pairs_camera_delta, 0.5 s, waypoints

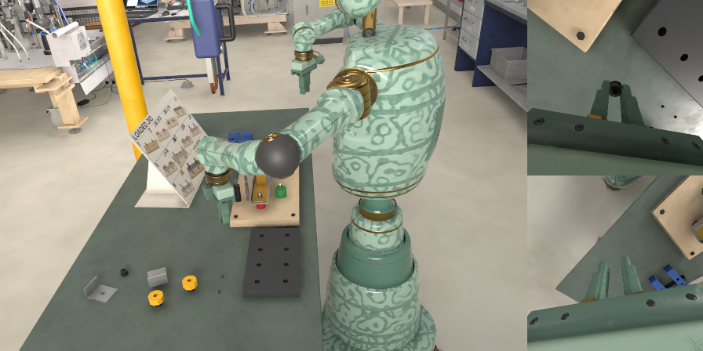R 159 -331 1757, 8 86 51, -59 45 -67, 20. L -112 117 1296, 8 86 50, 40 44 -81, 17. Base. Camera 1693, -8 -86 -50

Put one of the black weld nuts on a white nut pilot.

R: position x=+0 y=+0 z=+0 rotation rx=+0.1 ry=+0.0 rz=+0.0 | L: position x=+0 y=+1 z=+0 rotation rx=+0.1 ry=+0.0 rz=+0.0 grip=-17 | base forward=-7 left=+90 turn_left=-10.7
